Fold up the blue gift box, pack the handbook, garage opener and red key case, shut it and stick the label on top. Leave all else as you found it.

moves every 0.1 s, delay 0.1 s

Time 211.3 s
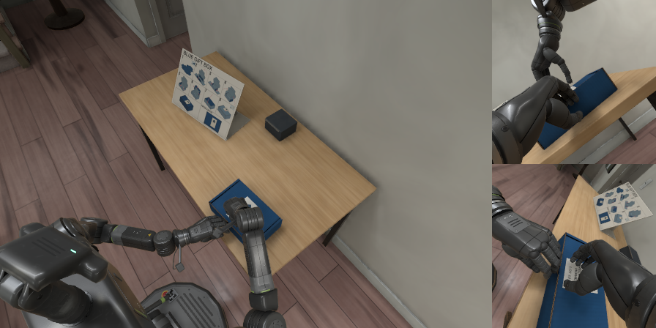C556 R482742351499600502453498588040t515519625i521574625m504574625r487574622l473577609e508723260 L473757342568569525435572476021t515471624i521435625m504435625r488435622l473433610e348750342

R509496491502504500500t500490500i500510500m500510500r500511500l500511500 L495490496500500501500t500512500i500488500m500488500r500488500l500489500
R520494482503509501500t500485500i500515500m500515500r500515500l500515499 L489484504499499503500t500517500i500484500m500483500r500486501l500487499
R531490471504513501500t500482500i500517500m500517500r500517500l500515497 L485479521497498506500t500518500i500483500m500483500r500485501l500483499
R539488464505517501500t500482500i500518500m500518500r500515499l500513495 L482477538495497509500t500518500i500482500m500482500r500483500l500483498
R542487462506518500500t500483498i500515499m500517500r500513500l500510495 L482476547495496511500t500518500i500482500m500482500r500482499l500484496
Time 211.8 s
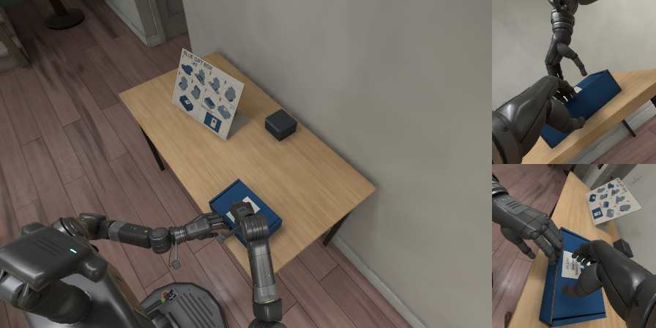C556 R489740345499600505463495593070t515505625i521590626m504590626r487590622l472593608e511725251 L469752345565572525433569473054t515487624i521419626m504418625r488420622l473418609e346746347

R542488462506518501500i500509498r500509500l500508496 L481478550495495512500t500518499i500485500m500482500r500484499l499486494e491455547
R543487461506518501500r500507500l499506497 L481478550494495512500t500514499i500490499m500487500r500486500l499489495
R543487461506519501500r500504500 L481478551494495512500i500493498r500491500
R543487461505519500500 L481478551494495512500i500496499r500495500
R542487461505518500500 L481478551494495512500
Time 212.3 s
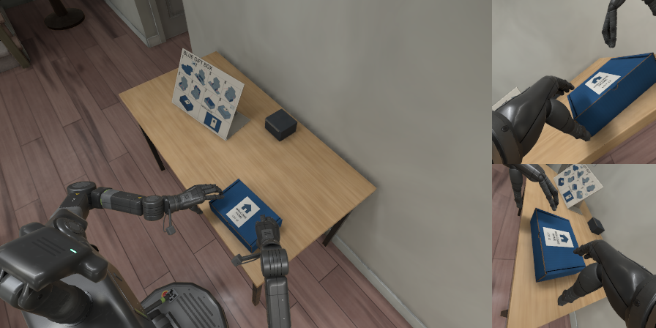C556 R511734327501599516493484598096t515488623i521601626m504606626r487606622l472604603e516725226 L459742369548585522424552462096t515512623i521397625m504395625r488395622l472397603e341725368

R541487462506518501500 L481478550494495512500
R535489468505515501500 L481478551494495512500
R523493478503510500500 L481479550494495512500
R510496490501505500500 L484482543495496510500
L488486533496497507500
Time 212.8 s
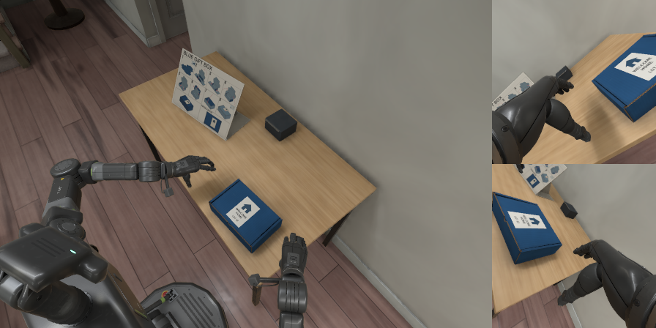C556 R529729311505597524520476595096t515488623i521601626m504606626r487606622l472604602e515721207 L449732394528595516419532451096t515512623i521394624m504394625r487393622l472397603e337705377

L493492519498499504500
L497496508
hold
hold
hold
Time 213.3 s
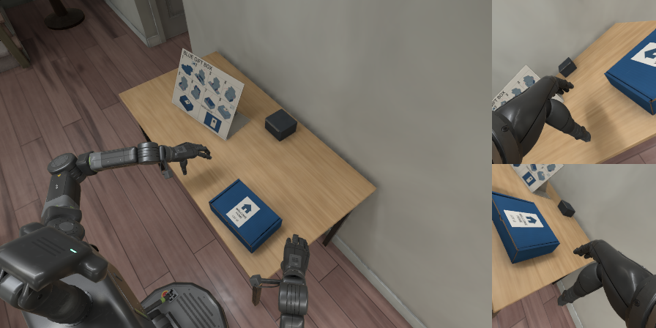C556 R530728311505597524521476595096t515488623i521601626m504606626r487606622l472604602e515721206 L445728403521597513418524448096t515512623i521394624m504394625r487393622l472397603e338701379

hold
hold
hold
hold
hold
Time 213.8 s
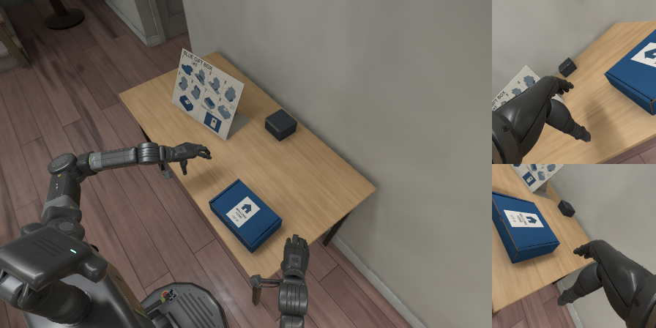C556 R529728311505597524521476595096t515488623i521601626m504606626r487606622l472604602e515721206 L445729403521597513418524448096t515512623i521394624m504394625r487393622l472397603e338701379

hold
hold
hold
hold
hold
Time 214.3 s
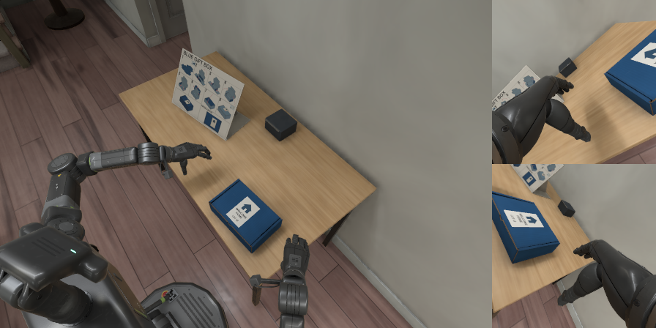C556 R529728311505597524521476595096t515488623i521601626m504606626r487606622l472604602e515721206 L445729403521597513418524448096t515512623i521394624m504394625r487393622l472397603e338701379

done
